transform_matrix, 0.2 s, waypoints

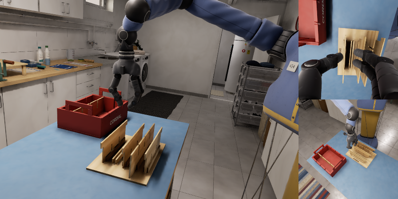R 832 -67 1055, -6 2 -100, -93 36 6, 26, tips 0 -25 177, 15 24 178, -15 24 178. Camera 847 785 1330, -12 -95 -29, -99 10 10
matrix: -0.361 -0.931 -0.056 0.832 -0.933 0.360 0.018 -0.067 0.003 0.059 -0.998 1.055; gripper: 0.026; thumb: 0.000 -0.025 0.177; index: 0.015 0.024 0.178; middle: -0.015 0.024 0.178

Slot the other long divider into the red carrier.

matrix: -0.353 -0.934 -0.057 0.801 -0.936 0.352 0.019 -0.027 0.003 0.060 -0.998 1.042; index: 0.015 0.023 0.178; middle: -0.015 0.023 0.178
